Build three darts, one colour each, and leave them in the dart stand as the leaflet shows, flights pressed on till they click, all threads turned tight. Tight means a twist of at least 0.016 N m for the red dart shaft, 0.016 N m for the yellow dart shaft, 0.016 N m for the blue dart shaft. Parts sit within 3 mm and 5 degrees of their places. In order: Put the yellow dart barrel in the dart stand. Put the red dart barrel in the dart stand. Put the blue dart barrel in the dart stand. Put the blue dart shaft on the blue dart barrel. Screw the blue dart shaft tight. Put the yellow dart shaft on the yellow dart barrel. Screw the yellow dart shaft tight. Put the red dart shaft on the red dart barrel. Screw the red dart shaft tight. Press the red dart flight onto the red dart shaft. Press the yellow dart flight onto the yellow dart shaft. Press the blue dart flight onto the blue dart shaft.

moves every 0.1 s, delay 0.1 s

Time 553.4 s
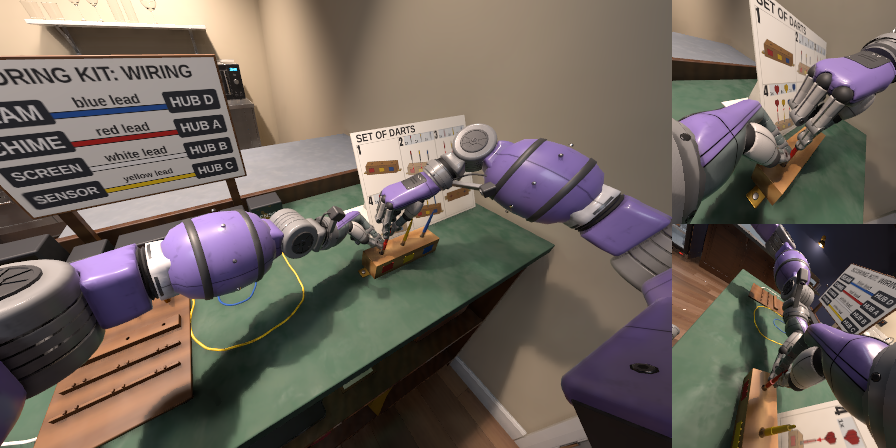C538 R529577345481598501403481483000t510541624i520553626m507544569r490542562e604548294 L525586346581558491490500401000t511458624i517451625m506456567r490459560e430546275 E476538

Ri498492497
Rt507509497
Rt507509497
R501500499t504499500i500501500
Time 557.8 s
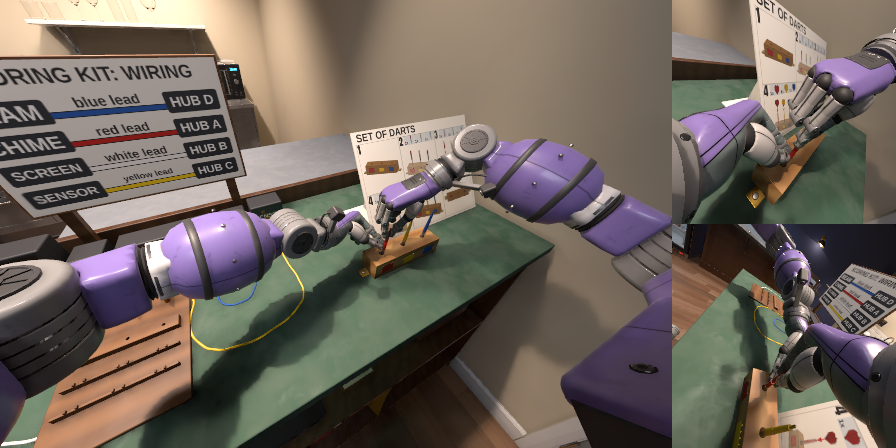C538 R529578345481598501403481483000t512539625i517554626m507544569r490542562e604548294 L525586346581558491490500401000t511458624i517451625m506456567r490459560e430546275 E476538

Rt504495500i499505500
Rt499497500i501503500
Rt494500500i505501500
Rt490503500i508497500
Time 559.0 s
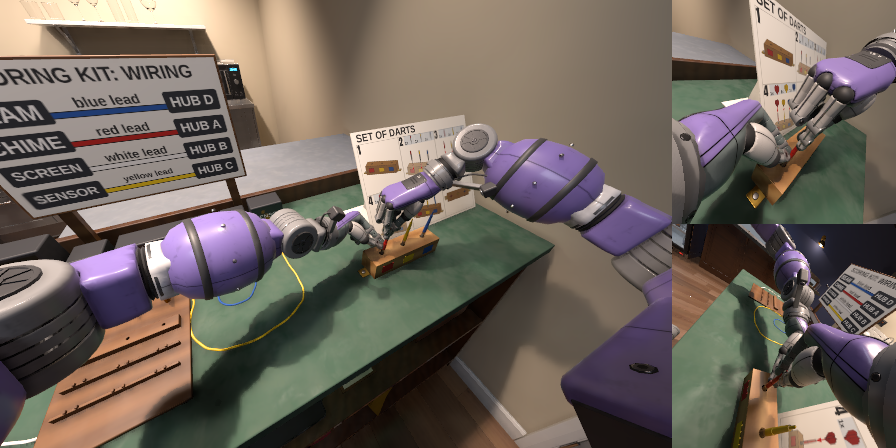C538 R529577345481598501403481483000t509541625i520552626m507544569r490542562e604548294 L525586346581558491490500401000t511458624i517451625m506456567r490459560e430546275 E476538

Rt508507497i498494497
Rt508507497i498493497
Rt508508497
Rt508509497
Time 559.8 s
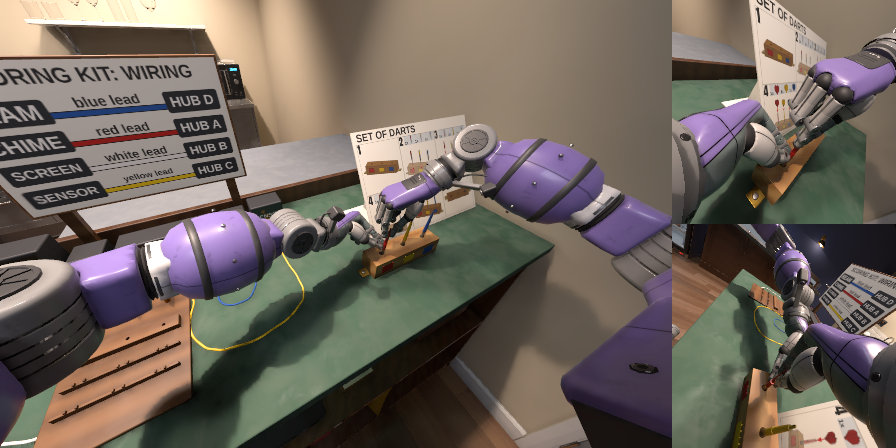C538 R529578345481598501403481483000t514538625i516555626m507544569r490542562e604548294 L525586346581558491490500401000t511458624i517451625m506456567r490459560e430546275 E476538

Rt501497499i500504499
Rt495499500i503502500
Rt491502500i507499500
Rt490505500i509496500
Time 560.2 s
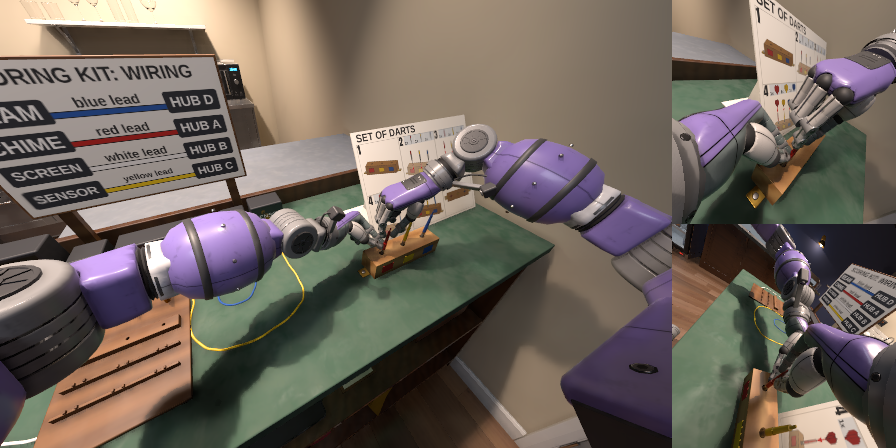C538 R529578344481598501403481483002t513534624i518559626m507544569r490542562e604548294 L525586346581558491490500401000t511458624i517451625m506456567r490459560e430546275 E476538

Rt495506500i506494500
Rt501507500i501493499
Rt506508499i496491498
Rt508509498i495491497
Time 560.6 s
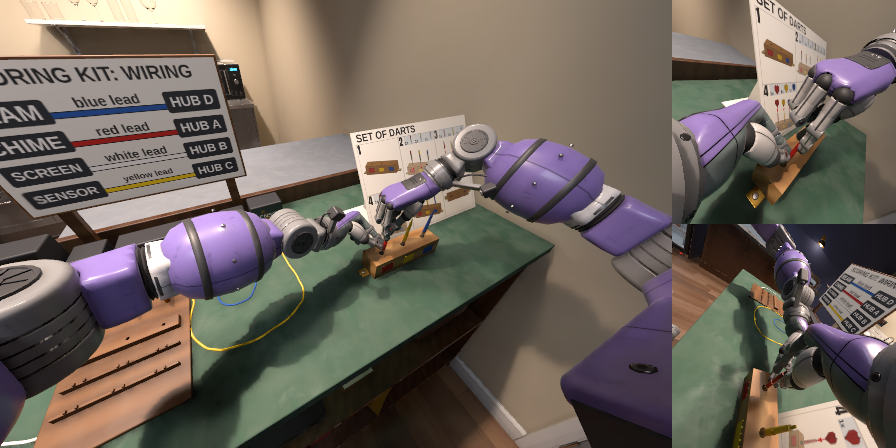C538 R529578345481598501403481483000t507541625i524552625m507544569r490542562e604548294 L525586346581558491490500401000t511458624i517451625m506456567r490459560e430546275 E476538

Rt508505499i496495498
Rt508504499i498496498
Rt509505499
Rt509506498i499495498
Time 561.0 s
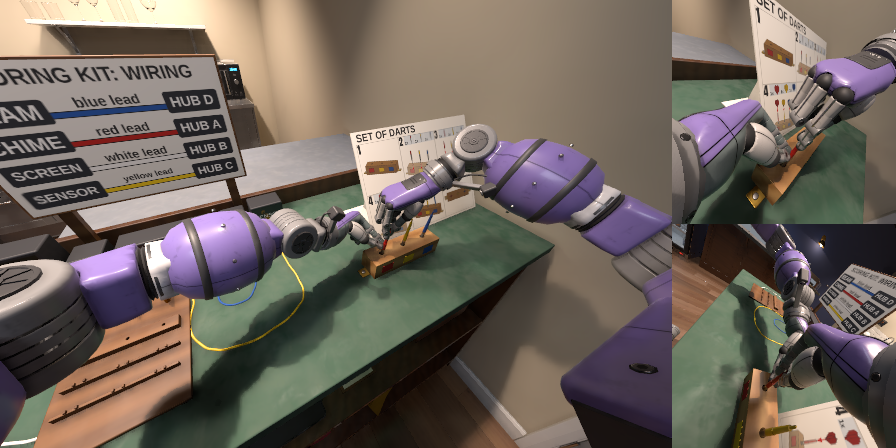C538 R529578345481598501403481483000t509541625i520552625m507544569r490542562e604548294 L525586346581558491490500401000t511458624i517451625m506456567r490459560e430546275 E476538

Rt508507497i498493497
Rt508508497
Ri498492497
hold
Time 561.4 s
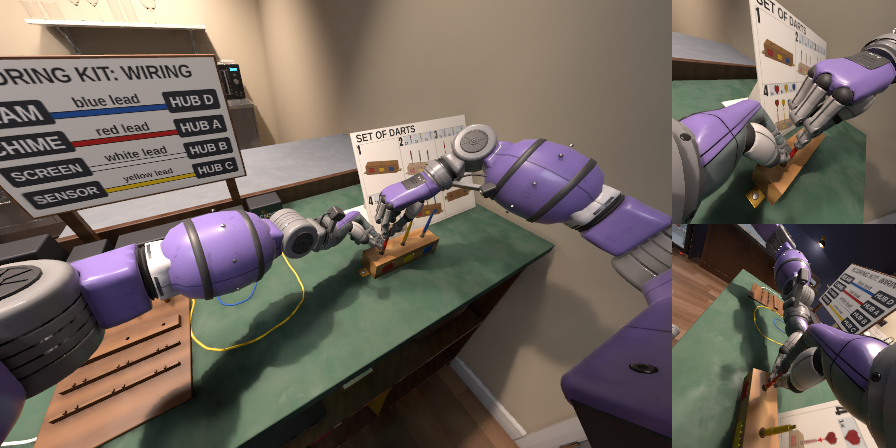C538 R529578345481598501403481483000t511539624i518554625m507544569r490542562e604548294 L525586346581558491490500401000t511458624i517451625m506456567r490459560e430546275 E476538

Rt507510497
Rt504499500i500502500
Rt503496500i499505500
Rt502495500
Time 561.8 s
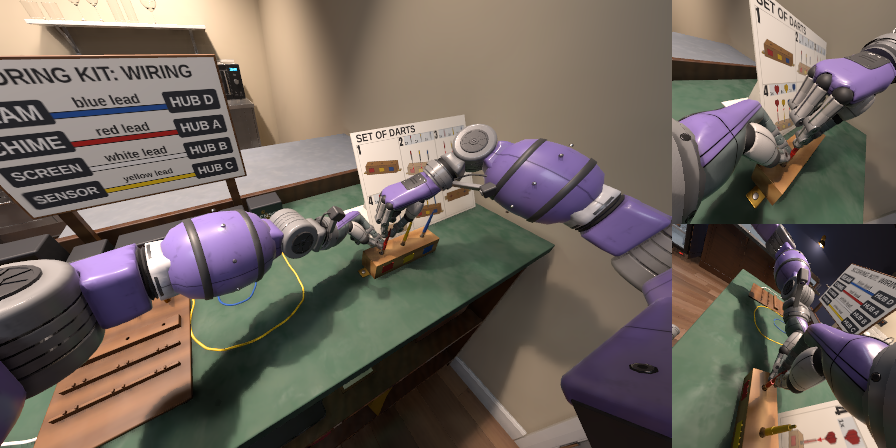C538 R529578345481598501403481483000t514537625i516556626m507544569r490542562e604548294 L525586346581558491490500401000t511458624i517451625m506456567r490459560e430546275 E476538

Rt498497500i502503500
Rt493500500i506500500
Rt491504500i509497500
Rt492506500i507495500
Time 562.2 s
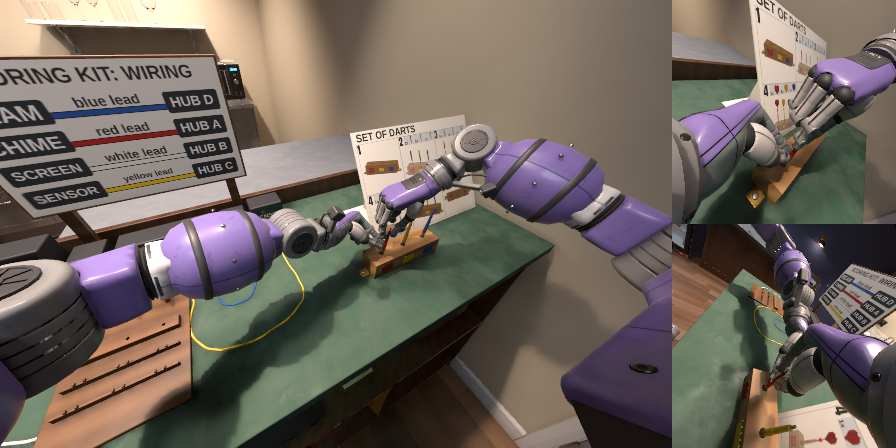C538 R529578345481598501403481483002t511534625i520559626m507544569r490542562e604548294 L525586346581558491490500401000t511458624i517451625m506456567r490459560e430546275 E476538

Rt498507499i502494499
Rt504508499i497492498
Rt509509498i496491497
Rt509505500i497495499
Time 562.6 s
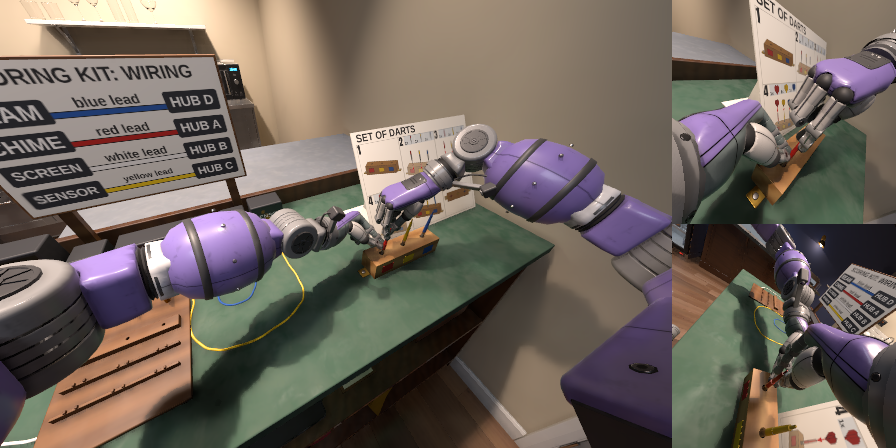C538 R529578345481598501403481483000t508542624i523551625m507544569r490542562e604548294 L525586346581558491490500401000t511458624i517451625m506456567r490459560e430546275 E476538

hold
Rt508505499i498495498
hold
Rt508506498i498494498
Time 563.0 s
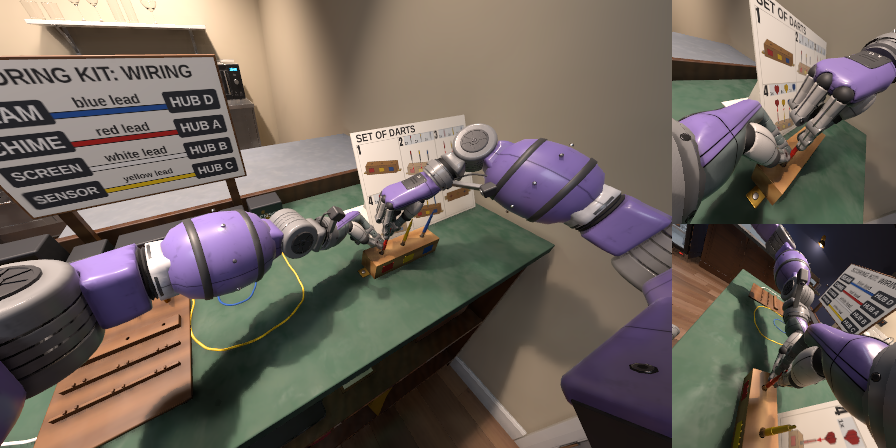C538 R529577345481598501403481483000t509541625i521553626m507544569r490542562e604548294 L525586346581558491490500401000t511458624i517451625m506456567r490459560e430546275 E476538

Ri498494497
Rt508507497i498493497
Rt508508497
hold
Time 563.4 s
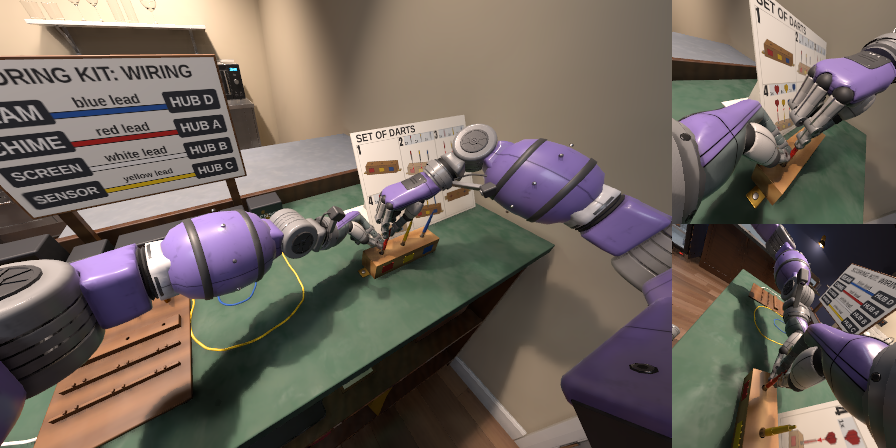C538 R529578345481598501403481483000t511539625i518554625m507544569r490542562e604548294 L525586346581558491490500401000t511458624i517451625m506456567r490459560e430546275 E476538

Rt502499500i499501500
Rt501497500i500504500
Rt500495500i501505500
Rt499497500i503503500
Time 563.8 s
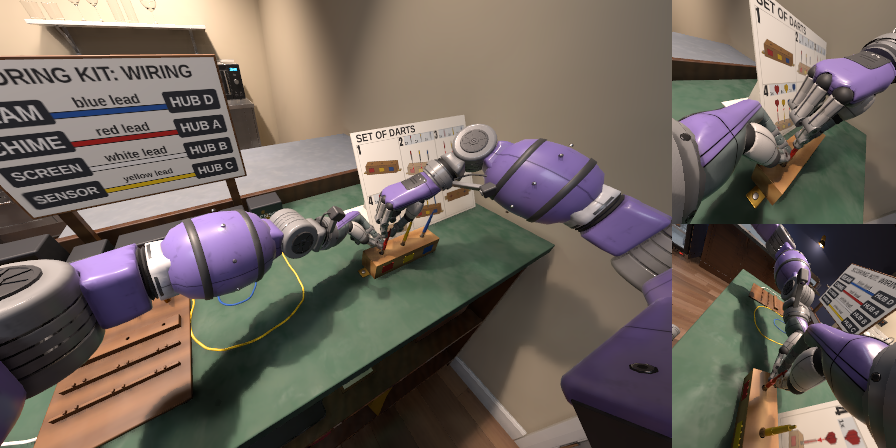C538 R529578345481598501403481483000t512537625i517556626m507544569r490542562e604548294 L525586346581558491490500401000t511458624i517451625m506456567r490459560e430546275 E476538

Rt496500500i504500500
Rt494503500i506497500
Rt494505500i506496500
Rt498505500i503495500
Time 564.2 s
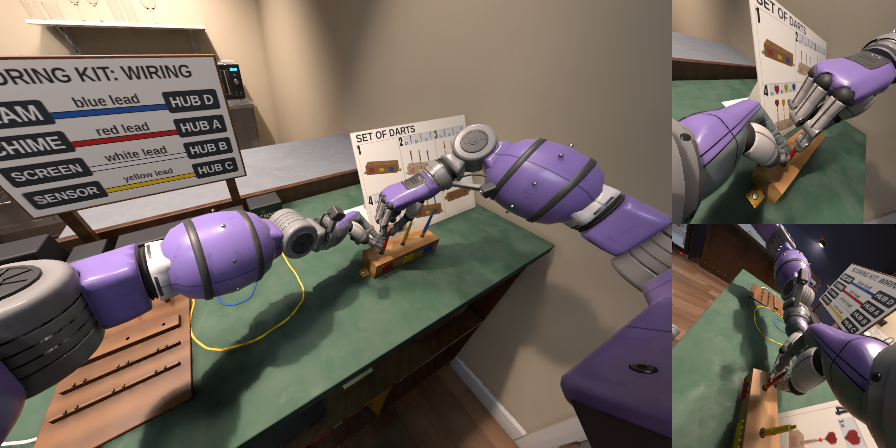C538 R529578345481598501403481483000t507536625i523557626m507544569r490542562e604548294 L525586346581558491490500401000t511458624i517451625m506456567r490459560e430546275 E476538

Rt503507499i498494498
Rt507508499i495491498
Rt508508498i495491497
Rt508504500i497495499
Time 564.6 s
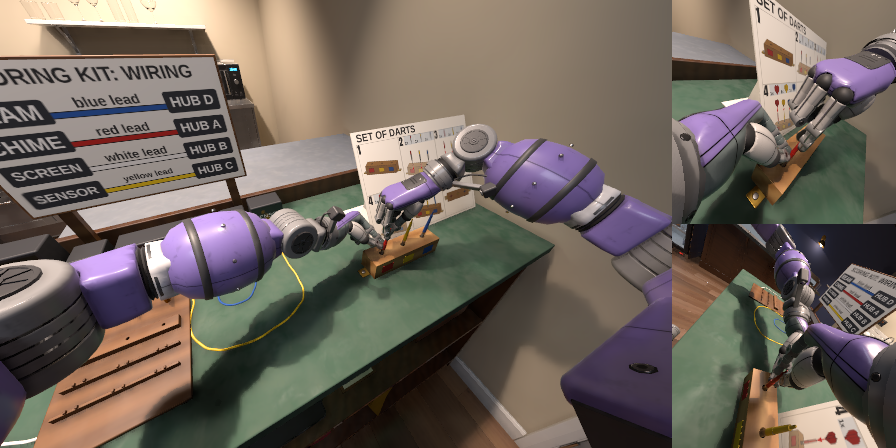C538 R529578345481598501403481483000t508542624i522551625m507544569r490542562e604548294 L525586346581558491490500401000t511458624i517451625m506456567r490459560e430546275 E476538

Ri499496498
Rt508505499
hold
Ri499495498
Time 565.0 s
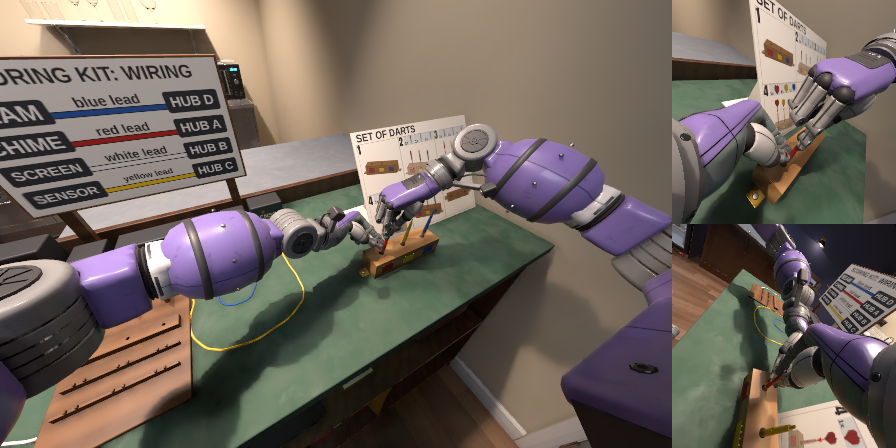C538 R529577345481598501403481483000t509541625i521552626m507544569r490542562e604548294 L525586346581558491490500401000t511458624i517451625m506456567r490459560e430546275 E476538

hold
hold
hold
hold
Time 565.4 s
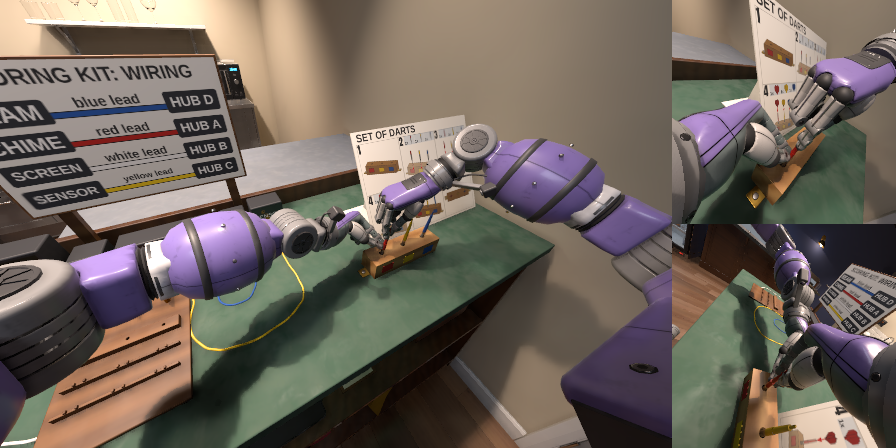C538 R529578345481598501403481483000t510541625i520553626m507544569r490542562e604548294 L525586346581558491490500401000t511458624i517451625m506456567r490459560e430546275 E476538

Rt504506499
Rt499501499i502500499
Rt496497500i504503500
Rt498496500i503503500
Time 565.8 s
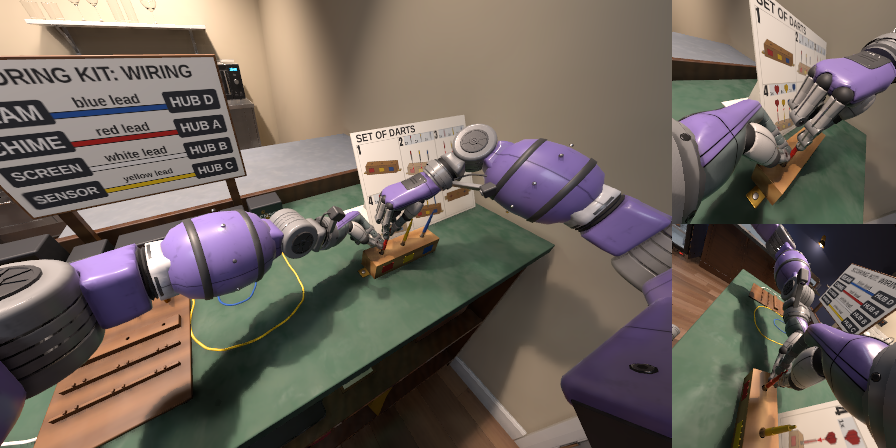C538 R529578345481598501403481483000t508540624i522553625m507544569r490542562e604548294 L525586346581558491490500401000t511458624i517451625m506456567r490459560e430546275 E476538

Rt501496500i499504500
Rt505496500i496504500
Rt507497500i494503500
Rt499500500i501500500
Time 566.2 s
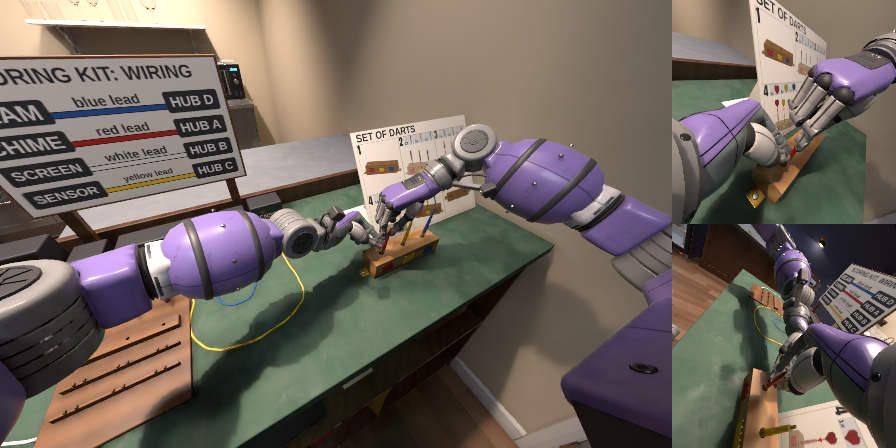C538 R529578345481598501403481483001t510536624i521558625m507544569r490542562e604548294 L525586346581558491490500401000t511458624i517451625m506456567r490459560e430546275 E476538

Rt501500500i498500500m500500502r500499501
Rt503499500i496501500m500499505r500499504
hold
Rt503506500i498496500
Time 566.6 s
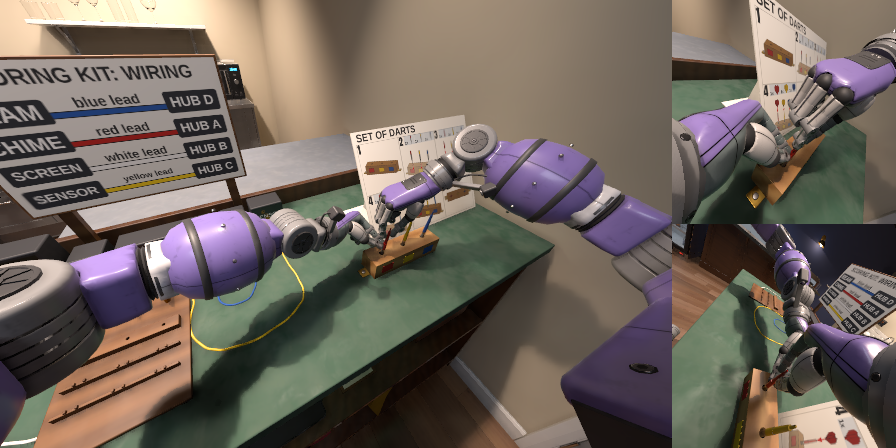C538 R529578345481598501403481483001t513535625i517559625m507543573r490541565e604548294 L525586346581558491490500401000t511458624i517451625m506456567r490459560e430546275 E476538

Rt501506500
Rt501506500i501495500
Rt500500499i501495500
Rt501506498i501496499r500500499
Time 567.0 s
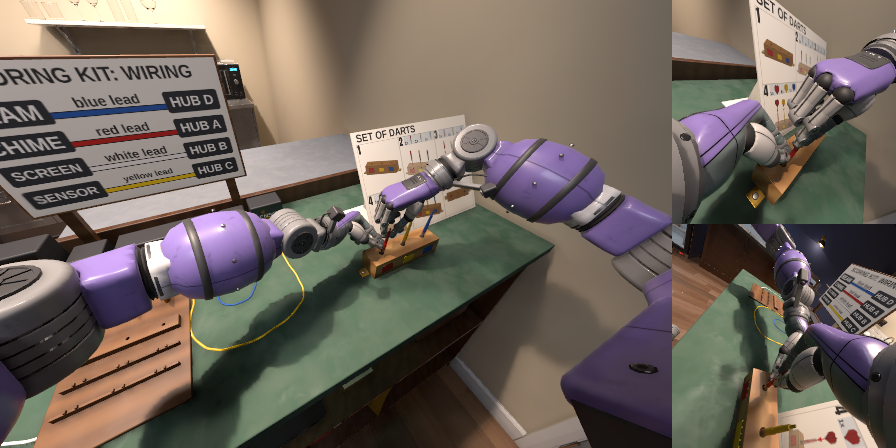C538 R529577345481598501403481483000t515538625i516556626m507543574r490541566e604548294 L525586346581558491490500401000t511458624i517451625m506456567r490459560e430546275 E476538

Rt501511496i501492496m500500497r500500497
Rt501512496i501492496
Rm500500497r500500497
Rt501511497m500500497r500500497
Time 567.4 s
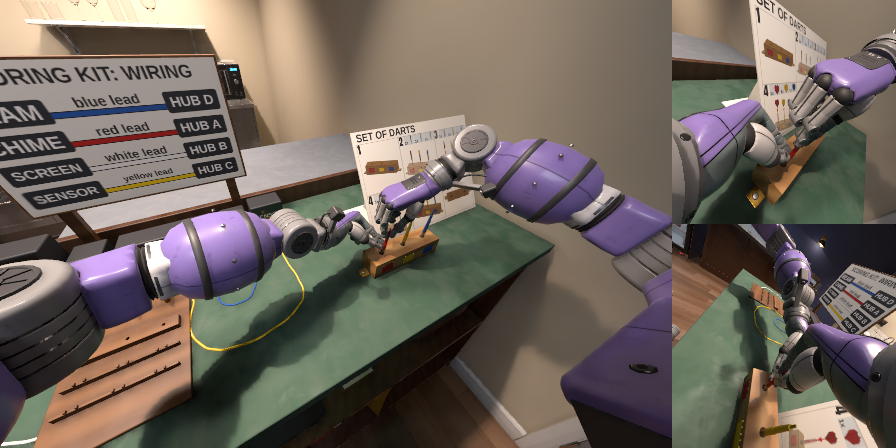C538 R529578345481598501403481483000t515539624i516555625m507543572r490541564e604548294 L525586346581558491490500401000t511458624i517451625m506456567r490459560e430546275 E476538

Rm500500497r500500497
Rm500500497r500500497
hold
Rm500500497r500501497
hold
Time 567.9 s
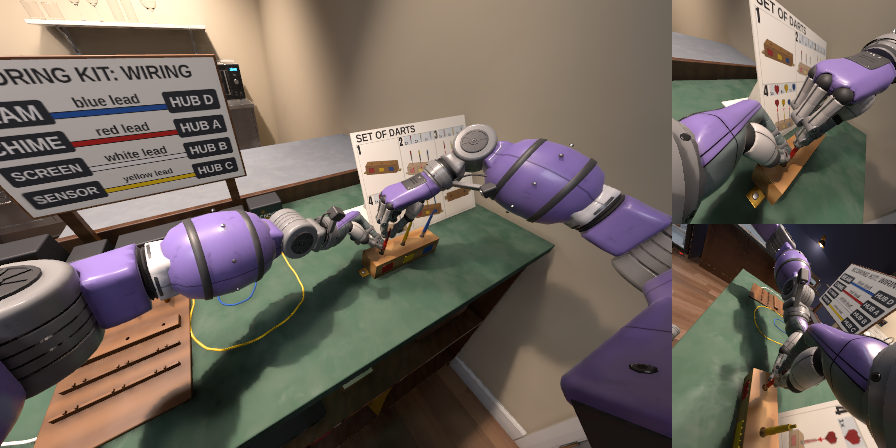C538 R529578345481598501403481483000t515539625i516555625m507544568r490541559e604548294 L525586346581558491490500401000t511458624i517451625m506456567r490459560e430546275 E476538

hold
Rm500500497r500501498
hold
hold
Rt502511497m500501499r500501500
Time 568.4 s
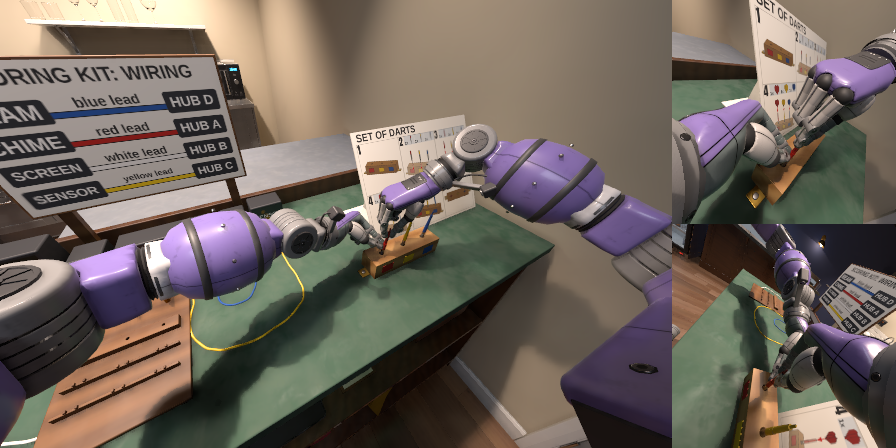C538 R529578345481598501403481483000t515539625i516555625m507544564r490542556e604548294 L525586346581558491490500401000t511458624i517451625m506456567r490459560e430546275 E476538

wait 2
Rt501505498i501495498m500499501r500499501
Rt499496500i500504500m500499502r500499502
Ri501504500m500499503r500499502
Rt496497500i504503500m500500503r500500502
Rt493501500i507500500r500500502
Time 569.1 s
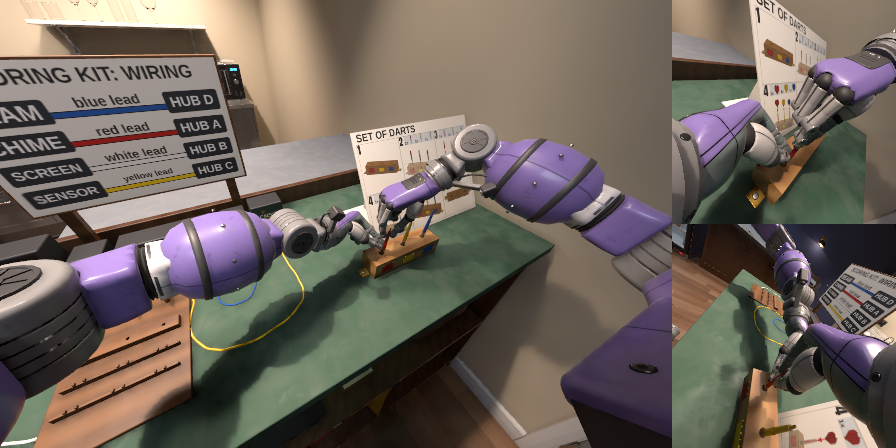C538 R529578345481598501403481483000t514535625i517558625m507543565r490542558e604548294 L525586346581558491490500401000t511458624i517451625m506456567r490459560e430546275 E476538

Rt492504500i508497500m500500502
Rt495505500i505495500m500500502r500499502
Rt500506499i500494499
Rt505508499i496492498
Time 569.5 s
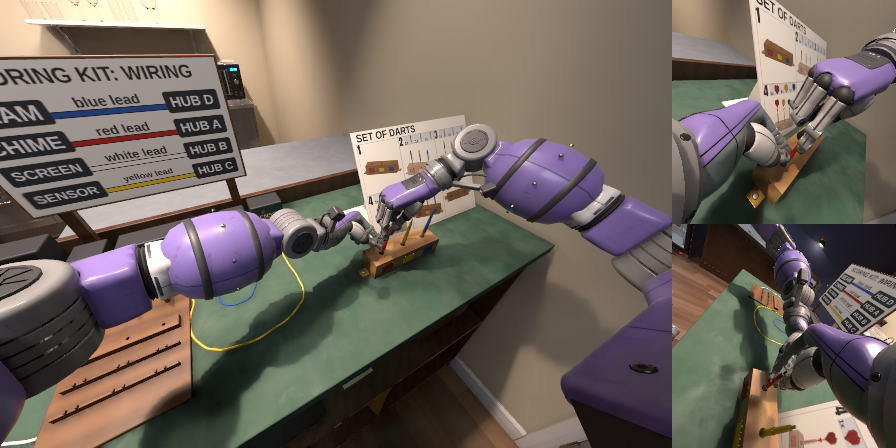C538 R529578345481598501403481483000t506539625i525555625m507544568r490542560e604548294 L525586346581558491490500401000t511458624i517451625m506456567r490459560e430546275 E476538

Rt508509499i495491498m500500501
Rt509505500i497495499
Rr500500501
Rt508505499i499496498
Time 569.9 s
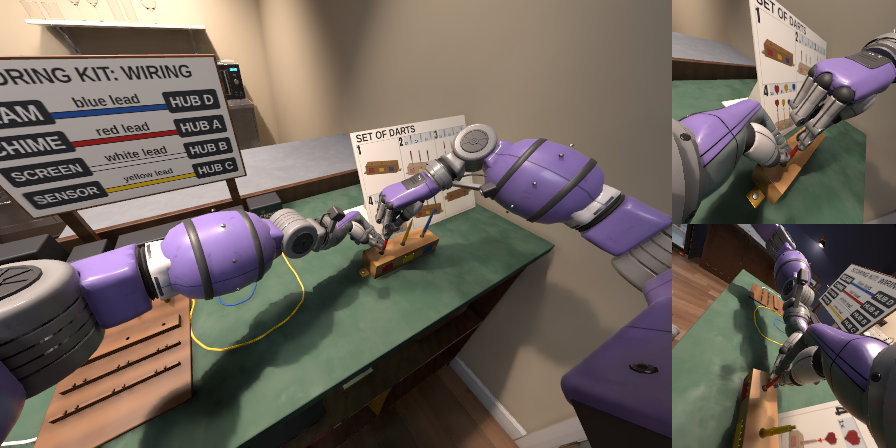C538 R529577345481598501403481483000t509542625i521552625m507544569r490541561e604548294 L525586346581558491490500401000t511458624i517451625m506456567r490459560e430546275 E476538

Rt508506498i498495497
Ri498494497m500500501
Rt508507497i498493497
Rt508508497
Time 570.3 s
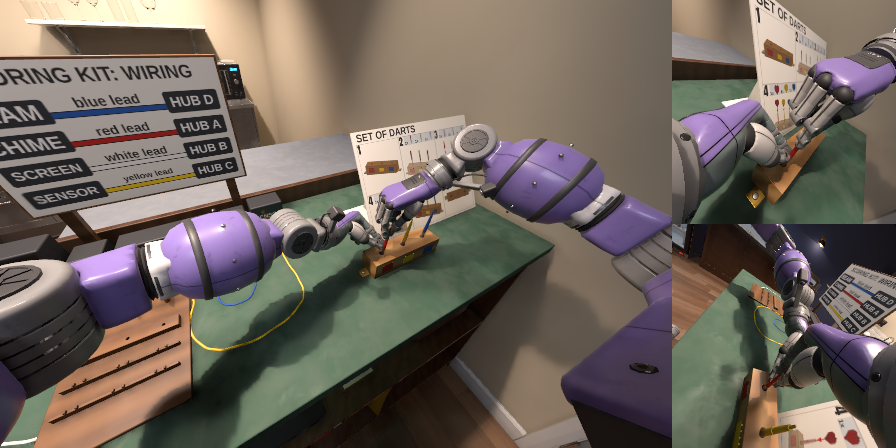C538 R529577345481598501403481483000t510541625i519554625m507544570r490541562e604548294 L525586346581558491490500401000t511458624i517451625m506456567r490459560e430546275 E476538

Rt508509497i499492497
hold
Rt505499500i499502500
Rt504496500i499505500
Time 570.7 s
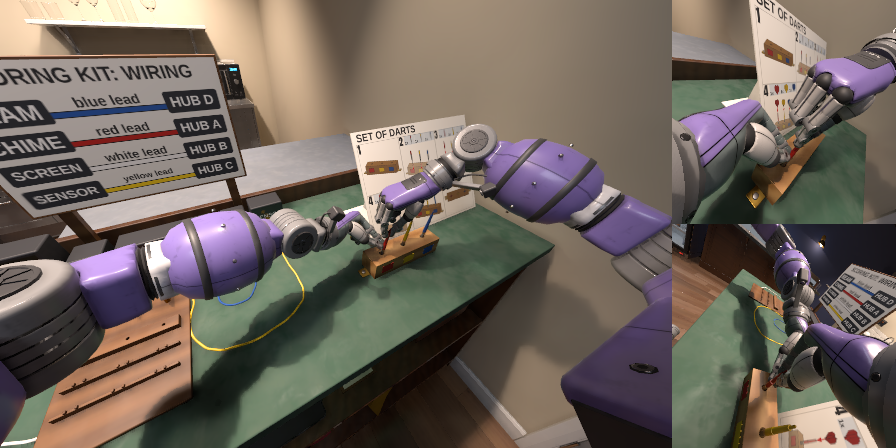C538 R529578345481598501403481483000t512539625i516554625m507544570r490541562e604548294 L525586346581558491490500401000t511458624i517451625m506456567r490459560e430546275 E476538

Rt504495500
Rt499497500i501503500
Rt494500500i505501500
Rt490503500i508498500
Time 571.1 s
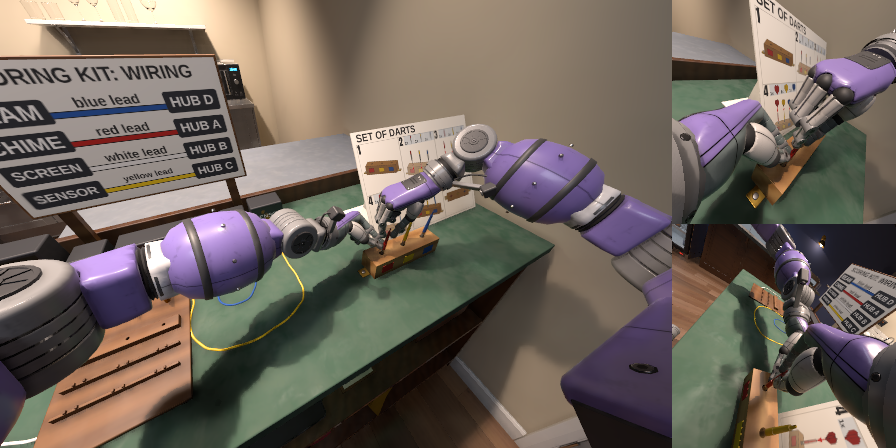C538 R529578344481598501403481483002t515534625i517559625m507544570r490541562e604548294 L525586346581558491490500401000t511458624i517451625m506456567r490459560e430546275 E476538

Rt491505500i508496500
Rt497506500i504494500
Rt504508499i499492499
Rt509510499i496490498
